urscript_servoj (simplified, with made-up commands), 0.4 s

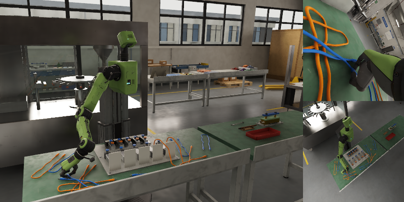R joints 5 40 61 -85 76, 305 -593 853, -37 2 -93, -6 -100 1, 0, tips 18 37 106, 18 59 108, 6 44 65, -10 41 57. Torso joints 855. Base. Camera 1580 -1075 1629, -73 64 -24, 66 75 1
servoj([0.0905, 0.6949, 1.0729, -1.4770, 1.3249])
rq_move(255)
set_thumb([0.018, 0.037, 0.106])
set_index([0.018, 0.059, 0.108])
set_middle([0.006, 0.044, 0.065])
set_ring([-0.010, 0.041, 0.057])
set_torso([0.855])
set_base([0.000, 0.000, 0.0000])

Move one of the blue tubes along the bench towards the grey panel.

servoj([0.0609, 0.7286, 1.1875, -1.5864, 1.3253])
set_thumb([0.022, 0.062, 0.085])
set_index([0.025, 0.032, 0.085])
set_middle([0.006, 0.045, 0.063])
set_ring([-0.010, 0.043, 0.055])
set_base([0.000, 0.000, 0.0001])
